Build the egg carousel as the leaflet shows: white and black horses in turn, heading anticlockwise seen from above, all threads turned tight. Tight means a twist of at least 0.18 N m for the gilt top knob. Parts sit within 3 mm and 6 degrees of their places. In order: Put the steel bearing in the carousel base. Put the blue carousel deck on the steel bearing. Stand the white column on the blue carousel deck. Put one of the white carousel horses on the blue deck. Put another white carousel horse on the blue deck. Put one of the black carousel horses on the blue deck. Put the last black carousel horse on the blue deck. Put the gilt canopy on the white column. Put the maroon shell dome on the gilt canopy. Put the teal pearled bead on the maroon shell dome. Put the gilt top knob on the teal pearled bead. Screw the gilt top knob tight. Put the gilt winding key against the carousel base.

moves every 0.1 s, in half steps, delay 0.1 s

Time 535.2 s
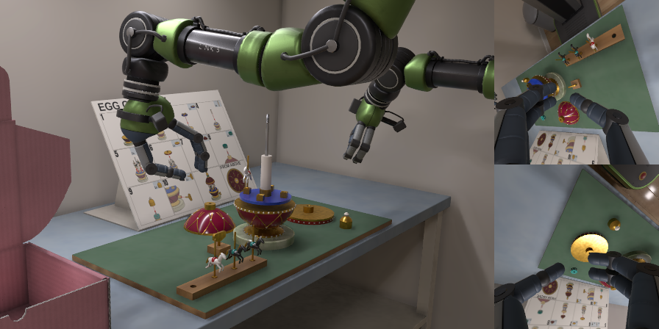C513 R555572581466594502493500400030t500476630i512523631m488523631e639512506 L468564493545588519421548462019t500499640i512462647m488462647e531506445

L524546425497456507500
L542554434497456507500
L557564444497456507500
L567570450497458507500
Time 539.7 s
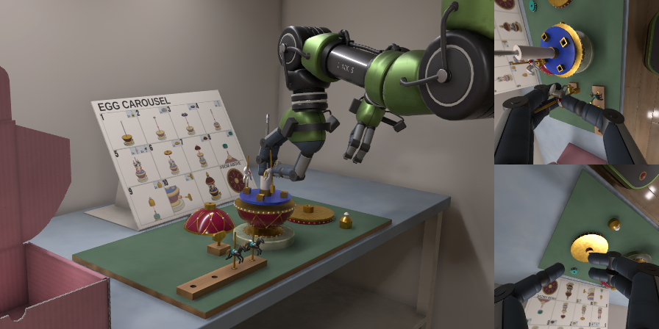C513 R555572581466594503493500400030t500476630i512523631m488523631e638512507 L512565509465587535557550434001t500488632i512469647m488470648e562513425

L549490597506426501500
L539500589506434499500
L521514563506452499500
L504524536504472499500
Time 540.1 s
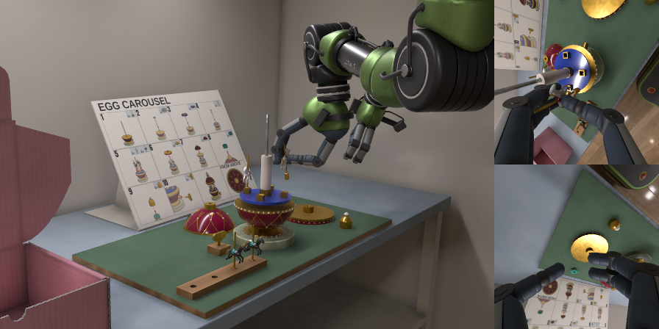C513 R555572582466594502493500400030t500476630i512523631m488523631e638512506 L520564527452586518580552469001t500488632i512469647m488470648e557512441

L496522515
hold
hold
hold
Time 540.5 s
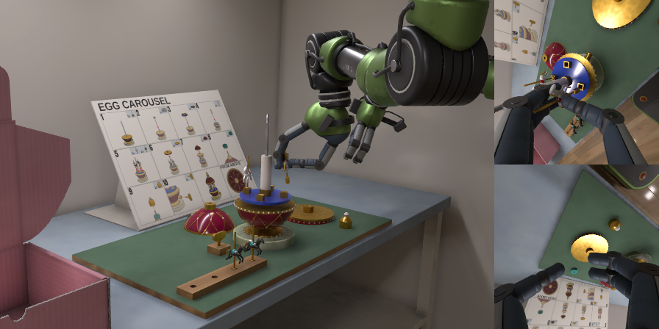C513 R555572582466594502493500400030t500476630i512523631m488523631e638512506 L520567530450586514582552477001t500488632i512469647m488470648e556511443

hold
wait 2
L499498496
hold
hold
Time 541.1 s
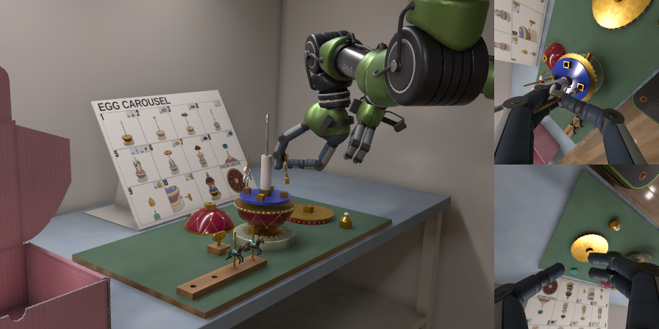C513 R555572582466594502493500400030t500476630i512523631m488523631e638512506 L520567530450586515582552477001t500488632i512469647m488470648e556511443

hold
hold
L500508498501502506500
L500518498500504512500
L499522496501506518500
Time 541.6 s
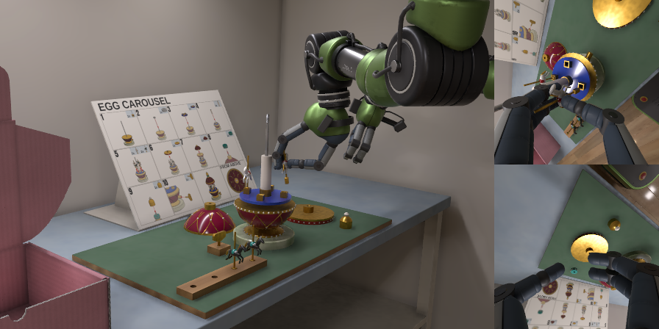C513 R555572582466594502493500400030t500476630i512523631m488523631e638512506 L520567530450585515582552476001t500488632i512469647m488470648e556511443

L499520496501506518500
L500516498
L502514498
L502514498
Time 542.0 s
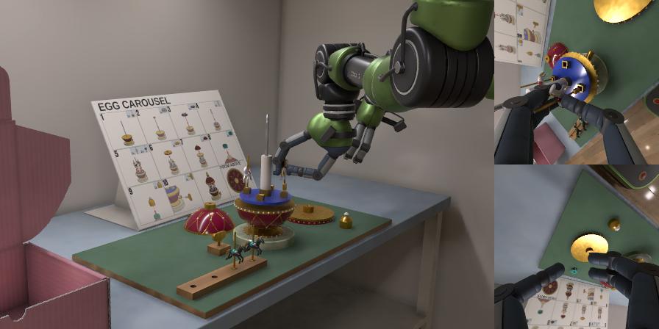C513 R555572581466594502493500400030t500476630i512523631m488523631e638512506 L519571530442580517576560474001t500488632i512469647m488470648e557512441

L500510498
L500506498
hold
L502500498
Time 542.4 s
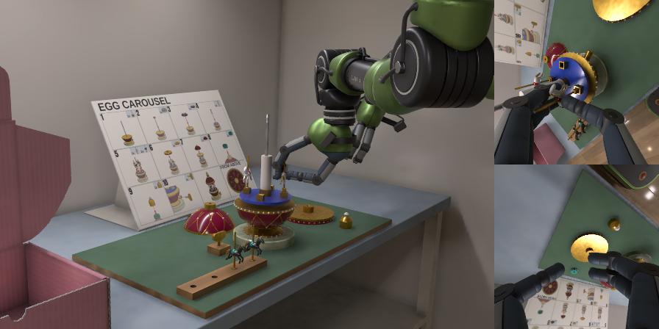C513 R555572582466594502493500400030t500476630i512523631m488523631e638512506 L519573530442580517575560474001t500488632i512469647m488470648e557512441

hold
hold
L502506498
L502512498
hold
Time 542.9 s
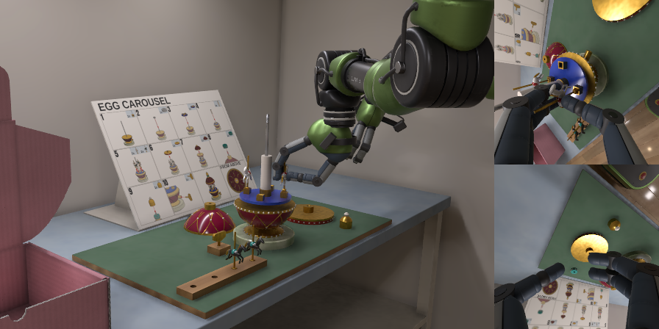C513 R555572581466594502493500400030t500476630i512523631m488523631e638512506 L519574530442580517576560474001t500488632i512469647m488470648e557512441

hold
hold
L500502498t500508506i500492500m500492500
Lt500515509i500490500m500490500
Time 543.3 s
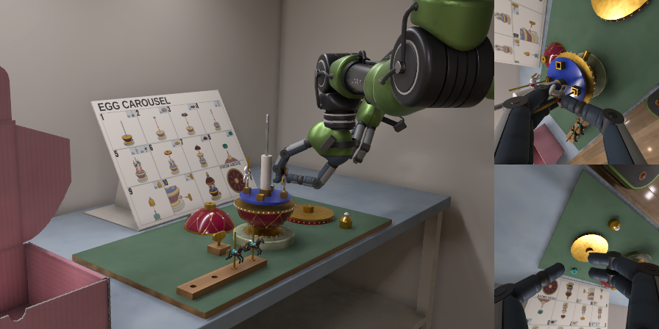C513 R555572581466594502493500400030t500476630i512523631m488523631e638512506 L519575530442580517575560474003t500488632i512468647m488469648e557512441

Lt500515509i500489500m500490500
Lt500516508m500493500
Lt500503503i500500499m500499500
Lt500497499i500503499m500502499
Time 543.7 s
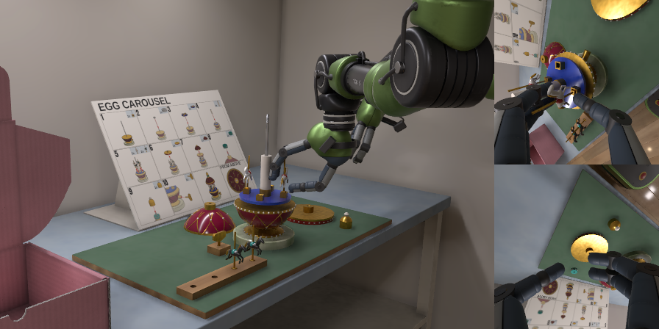C513 R555572582466594502493500400030t500476630i512523631m488523631e638512506 L519575530442580517576560474029t500505643i512458647m488460648e557512441

Lt500493498
Lt500495498i500502500
hold
Li500501500
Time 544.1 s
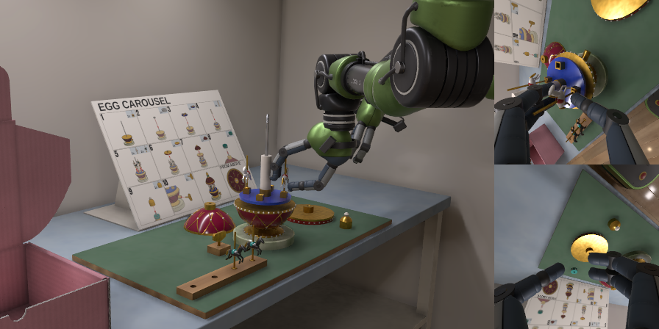C513 R555572581466594502493500400030t500476630i512523631m488523631e638512506 L519575530442580517576560474020t500500641i512461647m488462647e557512441

hold
hold
hold
hold
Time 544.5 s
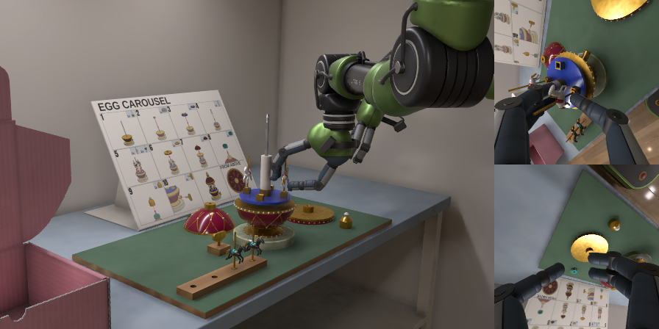C513 R555572582466594502493500400030t500476630i512523631m488523631e638512506 L519575530442580517576560474020t500499641i512462647m488462647e557512441

hold
L502480498
L502458498
L504432497
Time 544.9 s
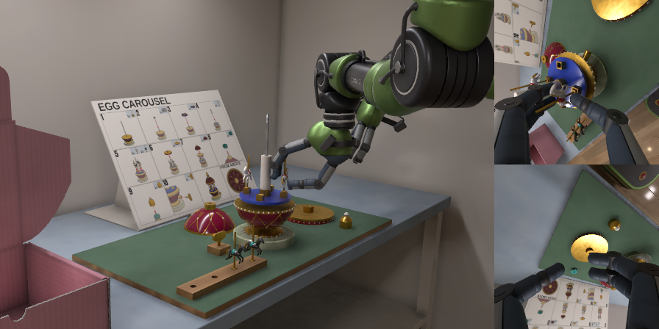C513 R555572582466594502493500400030t500476630i512523631m488523631e638512506 L519572530442580517576560474020t500499641i512462647m488462647e557512441

L507416493500502500500
L516416477498510500500
L517428459496524501500
L491454437494544499500
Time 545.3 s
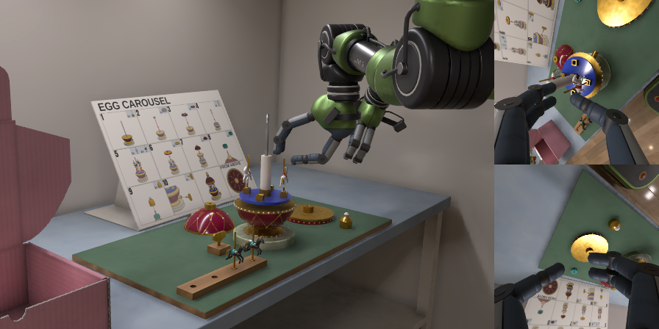C513 R555572582466594502493500400030t500476630i512523631m488523631e638512506 L521559527443580520574560469020t500499641i512462647m488462647e558512437

L458478420493564497500
L434492408491576497500
L427498405489580498500
L425500405489582498500
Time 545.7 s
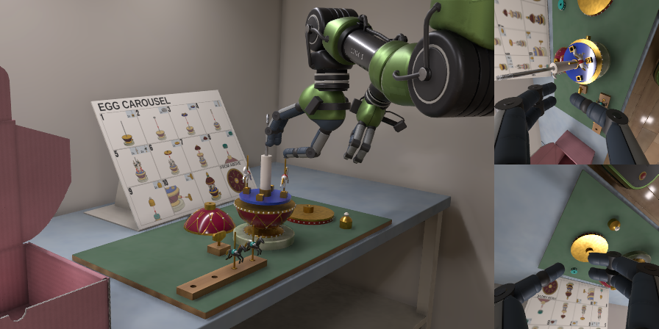C513 R555572581466594502493500400030t500476630i512523631m488523631e638512506 L514556515454582535560557444020t500499641i512462647m488462647e560513428

L425500407489582498500
L428504411489582498500
L431510416489582498500
L436522424488582498500
